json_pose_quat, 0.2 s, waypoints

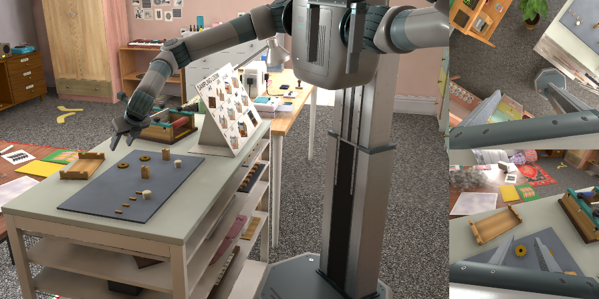R 702 -344 94, 18 -64 -75, -96 -27 0, 55. L 385 421 495, 0 0 -100, 0 -100 0, 128. Base. Camera 1022 1210 698, -40 -84 -38, -90 44 -2
{"right": {"position": [0.702, -0.344, 0.094], "rotation": [0.215, 0.743, -0.566, 0.284], "gripper": 0.055}, "left": {"position": [0.385, 0.421, 0.495], "rotation": [0.002, 1.000, 0.000, 0.002], "gripper": 0.128}, "base": [0.000, 0.000, 0.000]}

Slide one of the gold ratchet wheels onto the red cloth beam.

{"right": {"position": [0.706, -0.339, 0.060], "rotation": [0.225, 0.745, -0.549, 0.305]}, "left": {"position": [0.384, 0.421, 0.495], "rotation": [-0.001, 1.000, 0.000, -0.001]}}
